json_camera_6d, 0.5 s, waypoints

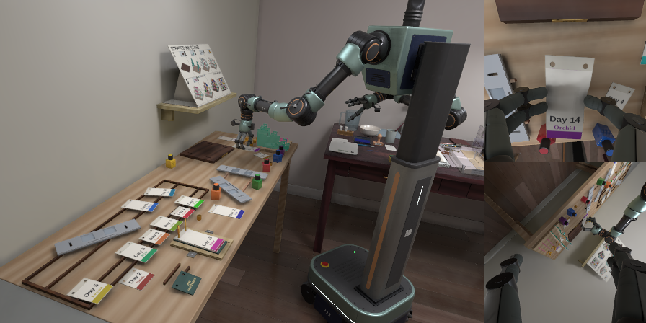R 568 -264 1648, -89 46 8, -31 -44 -84, 126, tips 0 -75 146, 12 74 147, -12 74 147. L 13 -69 1564, -6 92 38, 49 -31 82, 49, tips 0 35 133, 12 -31 131, -12 -32 131. Base. Camera 615, 5 -92 -39
{"right": {"position": [0.568, -0.264, 1.648], "rotation": [0.348, 0.772, -0.532, -0.305, -0.443, -0.843], "gripper": 0.126, "thumb": [0.000, -0.075, 0.146], "index": [0.012, 0.074, 0.147], "middle": [-0.012, 0.074, 0.147]}, "left": {"position": [0.013, -0.069, 1.564], "rotation": [-0.871, -0.234, 0.431, 0.487, -0.311, 0.816], "gripper": 0.049, "thumb": [0.000, 0.035, 0.133], "index": [0.012, -0.031, 0.131], "middle": [-0.012, -0.032, 0.131]}, "base": [0.000, 0.000, 0.000]}

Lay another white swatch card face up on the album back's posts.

{"right": {"position": [0.568, -0.264, 1.649], "rotation": [0.351, 0.769, -0.534, -0.309, -0.443, -0.841], "gripper": 0.126, "thumb": [0.000, -0.075, 0.146], "index": [0.012, 0.074, 0.147], "middle": [-0.012, 0.074, 0.147]}, "left": {"position": [0.013, -0.075, 1.561], "rotation": [-0.872, -0.230, 0.432, 0.487, -0.320, 0.813], "gripper": 0.046, "thumb": [0.000, 0.033, 0.132], "index": [0.012, -0.030, 0.130], "middle": [-0.012, -0.030, 0.130]}, "base": [0.000, 0.000, 0.000]}
